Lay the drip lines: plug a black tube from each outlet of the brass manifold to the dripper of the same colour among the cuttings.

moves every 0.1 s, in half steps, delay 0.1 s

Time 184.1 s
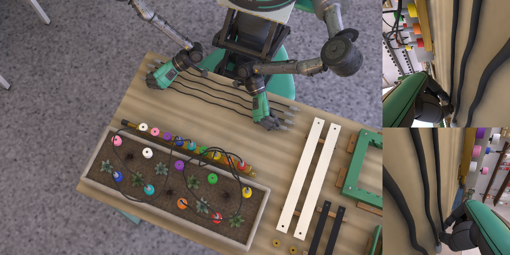C569 R440852433425558532460500408000t515539624i516558627m507544575r491540565l479539559e431768475 L554852383575557466541500591000t515462625i516444627m507456574r490460566l479461560e592771403

Rt500504499i501491498m500500499 Lt501492498i502514496m500500497r500500497l501500498
Rt501510497i502487496m500500497r499500498l500501499 Ll501500497
R501502502r500500497l500501498 L501500502m500500497r500500497
R503494501500498496500m500500497r500500497l501500498 L499494503502500504500m500500497l500499498
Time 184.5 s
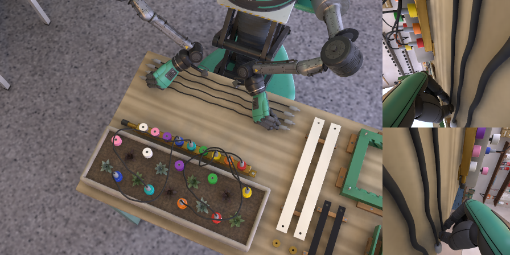C569 R440852433425558532460500408000t515539625i516556627m507544573r490540564l479539558e431768475 L554852383575557467541500591000t515461625i516445626m507456571r490460563l479461557e592771403

R504484500499498492500i502487496m500500497r500501498l500500498e493482514 L496482502503498507500r500499498
R507464497497498484500r500501498e482466534 L492462501506498515500l500499499
R510446493496496476500m500500498l500501498e473462553 L490446502508498523500m500500498r500499498l500499498
R512434488495494469500m500500497r500501498l501501498e459480575 L488434499510496528500m500500498r500499498
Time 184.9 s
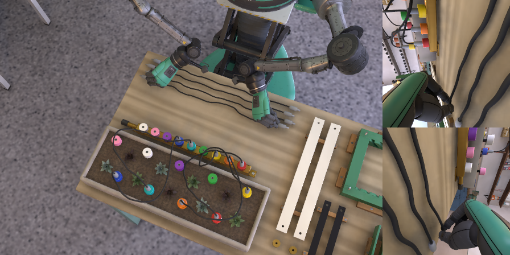C569 R441847432430565530462502407000t515540625i516555627m507544569r490541561l478540556e429765479 L553847384571564469540500592000t515461625i516445626m507456569r490459561l479460556e596769403

R511432484495494465500r500501497l501501498 L490432491516496530500m500500498r499499498l500499498
R506430478497494464500m500500497l500501498 L489428481516496530500m500500498r499499498
R505434476499494463500 L491432475517494529500l500500499
R502434475499496463500 L492434473517494529500e555486526
